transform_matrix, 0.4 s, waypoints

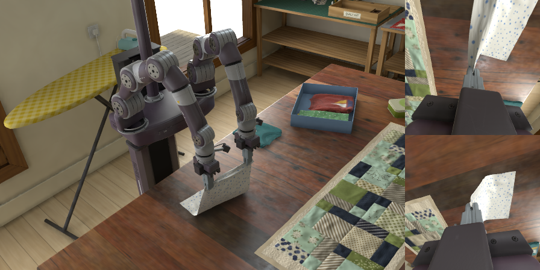R 437 -119 209, 1 0 -100, -100 0 -1, 4. L 437 90 209, 1 0 -100, -100 0 -1, 2. Base. Camera 1346 -815 1214, -66 50 -56, 65 76 -9
right matrix: -0.001 -1.000 0.013 0.437 -1.000 0.001 0.002 -0.119 -0.002 -0.013 -1.000 0.209; gripper: 0.004
left matrix: -0.002 -1.000 0.005 0.437 -1.000 0.002 -0.002 0.090 0.002 -0.005 -1.000 0.209; gripper: 0.002
base: 0.000 0.000 0.000

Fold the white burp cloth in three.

right matrix: -0.004 -1.000 0.008 0.437 -1.000 0.004 0.005 -0.120 -0.005 -0.008 -1.000 0.208; gripper: 0.006
left matrix: -0.002 -1.000 0.005 0.437 -1.000 0.002 -0.006 0.091 0.006 -0.005 -1.000 0.209; gripper: 0.000
base: -0.048 0.000 -0.002
